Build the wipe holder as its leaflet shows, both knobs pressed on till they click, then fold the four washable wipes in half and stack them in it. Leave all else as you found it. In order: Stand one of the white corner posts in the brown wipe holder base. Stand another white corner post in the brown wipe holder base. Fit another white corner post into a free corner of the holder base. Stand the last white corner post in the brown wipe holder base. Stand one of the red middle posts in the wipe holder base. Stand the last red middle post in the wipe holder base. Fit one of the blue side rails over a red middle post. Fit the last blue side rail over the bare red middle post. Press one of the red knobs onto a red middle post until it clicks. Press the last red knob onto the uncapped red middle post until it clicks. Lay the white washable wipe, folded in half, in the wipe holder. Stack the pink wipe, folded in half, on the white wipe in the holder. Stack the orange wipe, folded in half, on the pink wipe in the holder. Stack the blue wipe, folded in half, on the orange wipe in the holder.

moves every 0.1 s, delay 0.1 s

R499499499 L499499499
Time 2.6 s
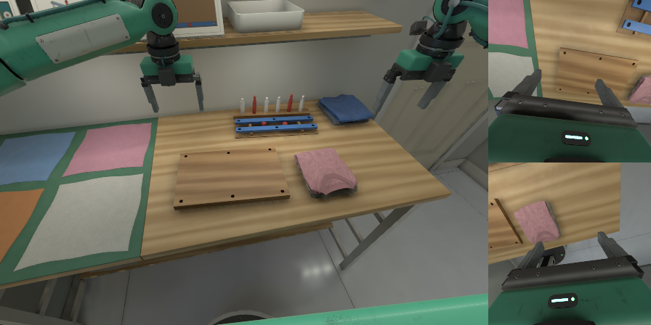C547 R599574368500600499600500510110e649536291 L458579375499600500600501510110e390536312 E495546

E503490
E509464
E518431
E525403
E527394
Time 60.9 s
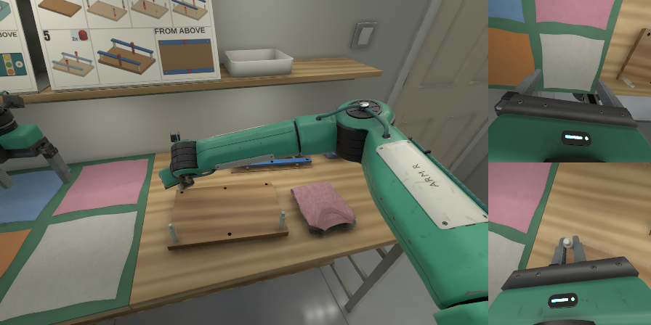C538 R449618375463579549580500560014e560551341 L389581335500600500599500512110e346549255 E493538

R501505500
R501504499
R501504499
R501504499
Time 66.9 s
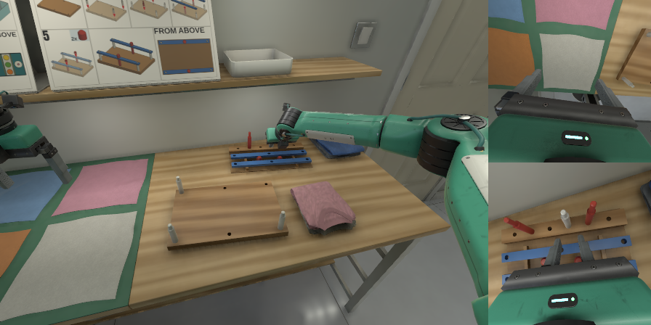C538 R534620433492579561599500512033e602555334 L389581335500600500599500512110e346549255 E493538

R498505514
R498505518
R498505520500500500500
R498505520
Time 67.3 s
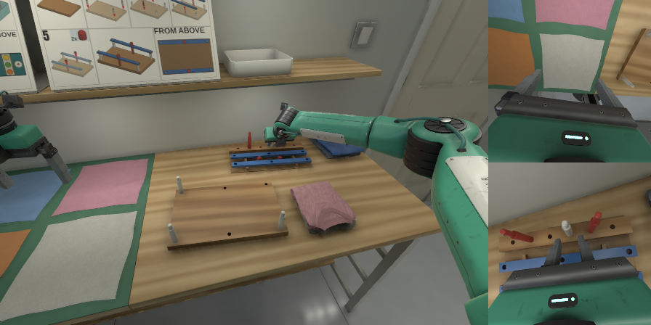C538 R533623440492579561599500512033e597557336 L389581335500600500599500512110e346549255 E493538

R498504516
R499502511
R501501504
hold
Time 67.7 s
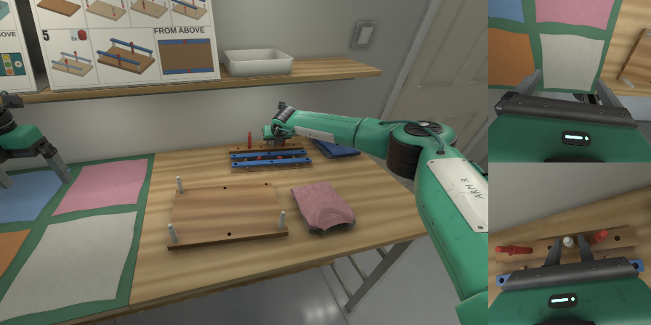C538 R532625446492579561599500512033e591560338 L389581335500600500599500512110e346549255 E493538

R501499499
R501499499500500500467
hold
hold
hold
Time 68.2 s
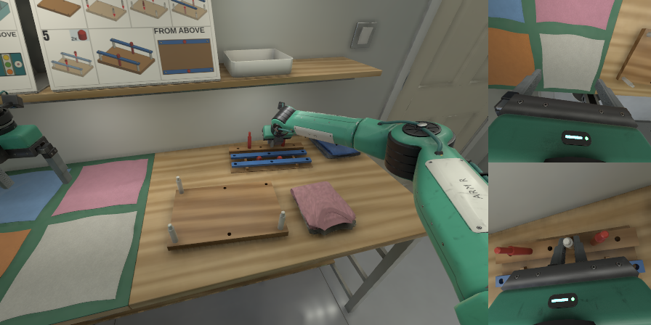C538 R532625446492579561599500512015e590560339 L389581335500600500599500512110e346549255 E493538

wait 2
R501495499
R501490499
R501483499
R501479497
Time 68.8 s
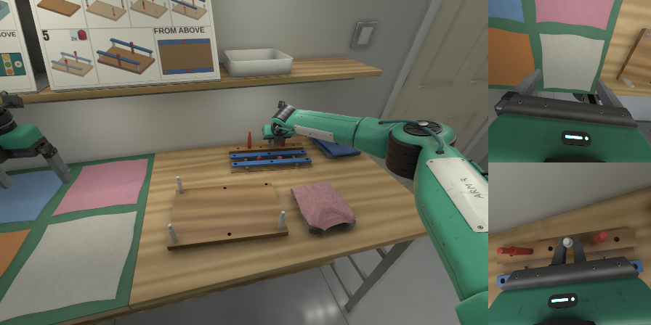C538 R532623446492579561599500512014e590560339 L389581335500600500599500512110e346549255 E493538

R502479491
R503482484
R503486475500499500500
R504488469500498500500
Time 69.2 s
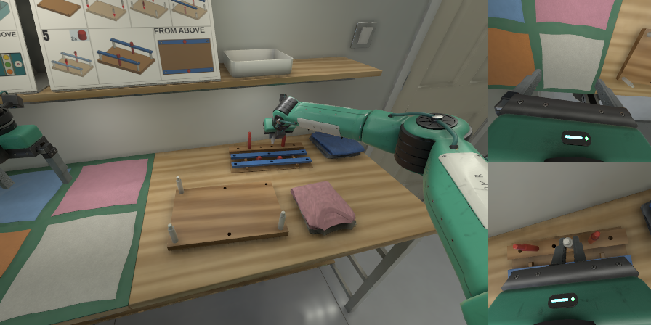C538 R533616443492579561599500512014e594555337 L389581335500600500599500512110e346549255 E493538

R502493465500496500500e524489490
R498496464500492500500
R493498462499488500500
R490498462499485500500
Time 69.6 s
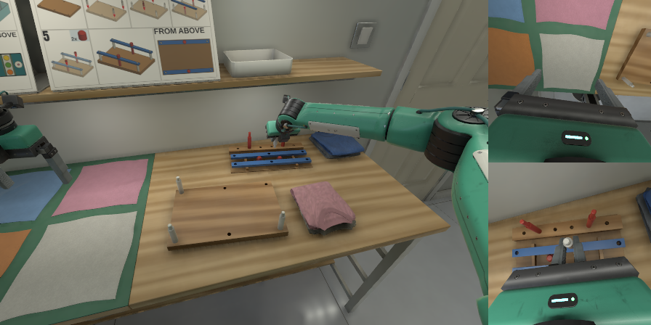C538 R533613430489579561598500518014e605550333 L389581335500600500599500512110e346549255 E493538

R488499461500483500500
R486499461500482500500
R485499460500482500500
R486499461500484500500
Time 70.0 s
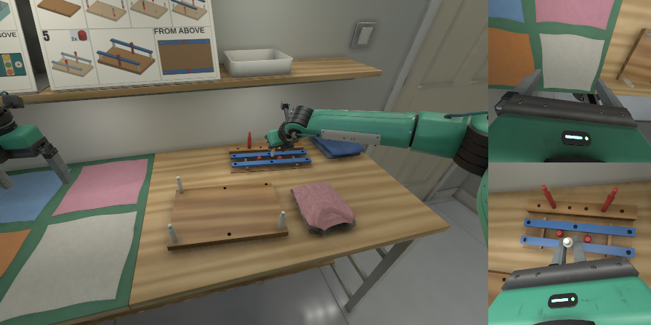C538 R528612414475579556591500541014e615550328 L389581335500600500599500512110e346549255 E493538

R488500462500487500500e512498492
R490501462499490500500e510497493
R492505463499494500500
R494511465500496500500
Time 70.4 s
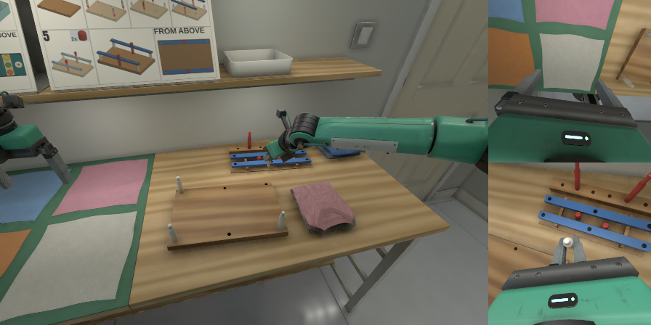C538 R523612398465579551582500557014e620549324 L389581335500600500599500512110e346549255 E493538

R496512471
R498510479
R499505489
R500502496499499500500
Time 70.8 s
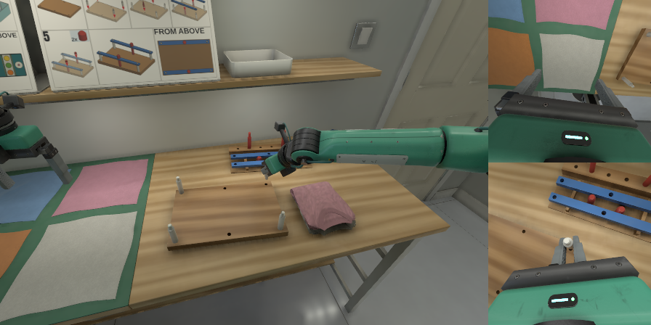C538 R520617387463579549580500560014e623551322 L389581335500600500599500512110e346549255 E493538

hold
hold
hold
R501501499
R501503499501501501500
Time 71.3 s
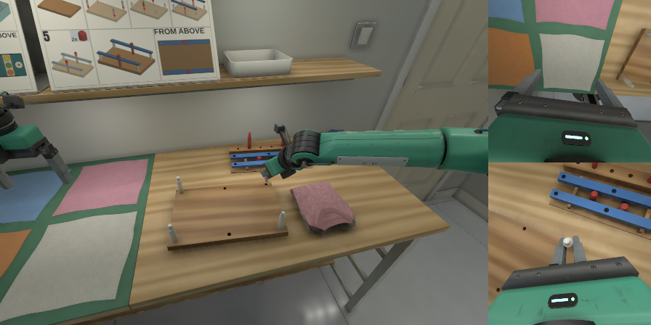C538 R520617386463579548579500561014e624551322 L389581335500600500599500512110e346549255 E493538

R501505499
R501505499
R500505499
R500505499
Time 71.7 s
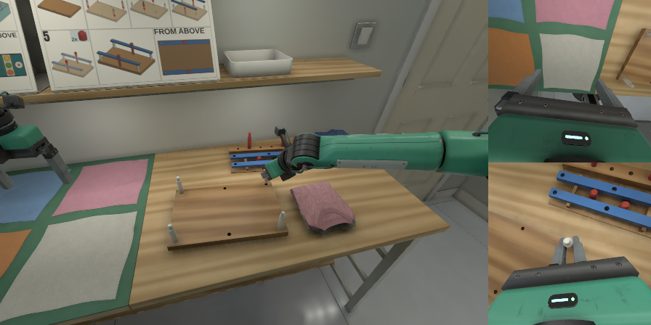C538 R520619386463579549580500560014e624553322 L389581335500600500599500512110e346549255 E493538

R500505500
R501504500
R501506499
R501508500
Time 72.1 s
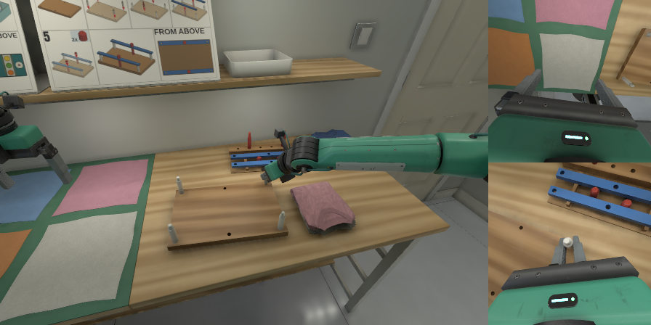C538 R520621386462578549580500560014e624554323 L389581335500600500599500512110e346549255 E493538

R501509500
R500505500
R501503500
R501503500
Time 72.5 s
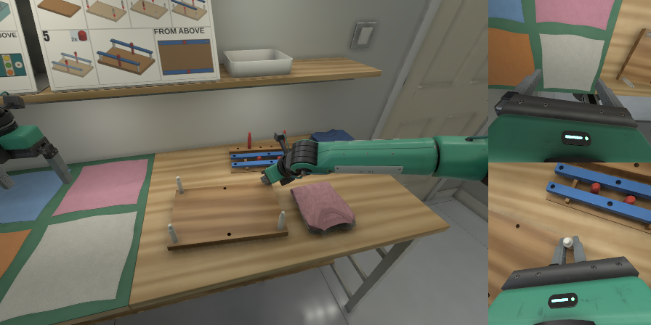C538 R520624386463579549580500560014e623555323 L389581335500600500599500512110e346549255 E493538

hold
hold
R501500500
hold
hold
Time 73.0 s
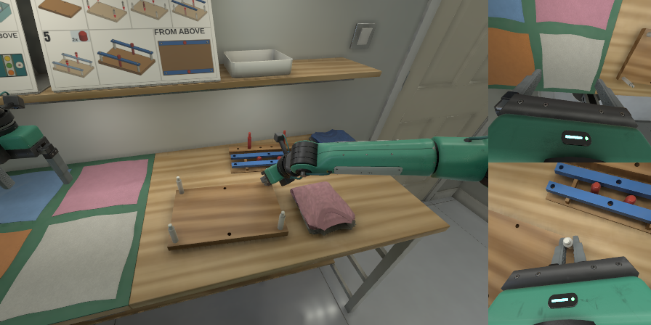C538 R520624386462579549580500560014e623556323 L389581335500600500599500512110e346549256 E493538

hold
R501499499
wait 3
R500499499500500500519
hold
hold
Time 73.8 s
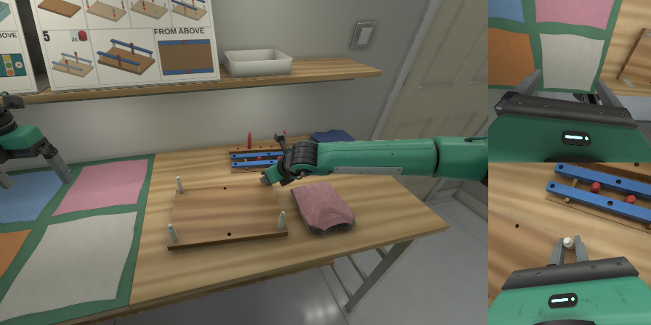C538 R520624386463579549580500560031e623556323 L389581335500600500599500512110e346549255 E493538

hold
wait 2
R503490497
R504480495
R502466498501501500500
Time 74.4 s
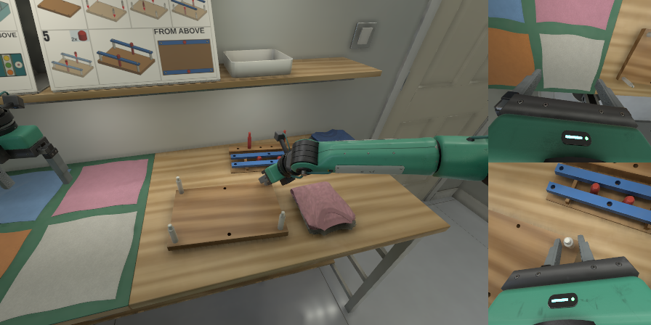C538 R521622385463579549580500560033e624555322 L389581335500600500599500512110e346549255 E493538

R499459503501503500500
R495464514500507500500
R491477524499511500500
R489490533500514500500e470492519
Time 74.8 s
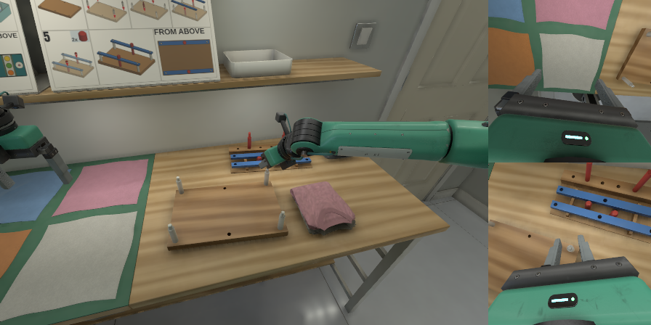C538 R520608389466578552584500555033e623549322 L389581335500600500599500512110e346549256 E493538

R488497539500517500500
R489501541500517500500
R490503542501516500500
R491507541501514500500
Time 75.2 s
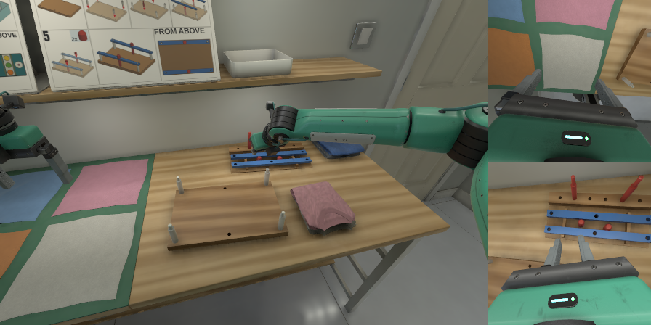C538 R515607405479579558594500534033e610547330 L389581335500600500599500512110e346549255 E493538

R492512540501512500500
R492518540500510500500
R493523538500509500500
R495521530501507500500
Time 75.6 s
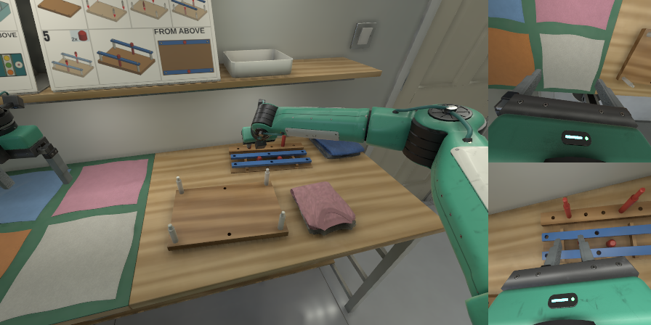C538 R511613422489579560598500518033e595551337 L389581335500600500599500512110e346549255 E493538

R497516521501504500500
R500508510
hold
hold
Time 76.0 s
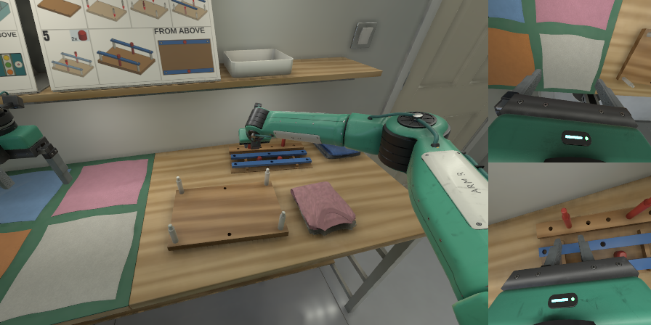C538 R509619430492579561599500513033e585556340 L389581335500600500599500512110e346549255 E493538

R501499499
R501499501
R500501505
R500503509500501501500
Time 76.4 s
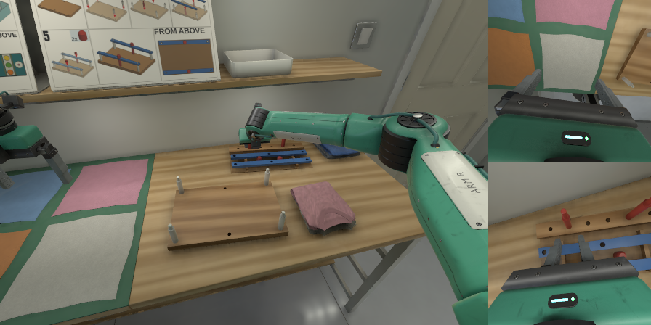C538 R509619431492579561599499513033e585556340 L389581335500600500599500512110e346549255 E493538

R499506514
R499508518
R498509521
R498508520
